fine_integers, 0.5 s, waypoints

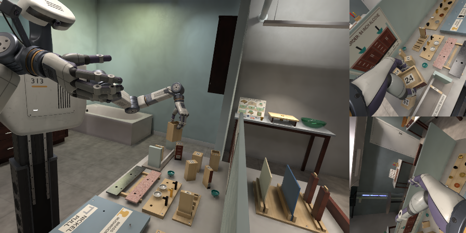R 499 -17 566, 44 89 12, 83 -35 -43, 96, tips 15 -12 123, 21 106 124, 4 106 125, -13 107 122, -28 104 102. L 280 595 269, -20 -13 -97, -96 24 16, 50, tips 15 -14 124, 23 -79 125, 6 -79 126, -10 -43 56, -22 -42 51. Base. Camera 878 -285 579, -55 80 -24, 80 59 11
49879,-1726,56577,-14977,-5214,-12697,9600,1494,-1202,12307,2112,10566,12424,394,10634,12532,-1255,10669,12162,-2813,10437,10222,27972,59534,26857,18052,-22728,-243,5018,1524,-1390,12441,2335,-7920,12543,605,-7897,12551,-1020,-4300,5559,-2200,-4190,5059,0,0,0

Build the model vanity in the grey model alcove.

49867,-1764,56578,-14975,-5211,-12701,9600,1492,-1200,12307,2113,10562,12425,393,10631,12533,-1256,10666,12164,-2814,10435,10224,23652,59751,26349,23024,-17753,645,3567,1724,-4341,11789,2218,-6496,12327,572,-6299,12140,-1067,-4255,5601,-2146,-4146,5101,1,-7,-1
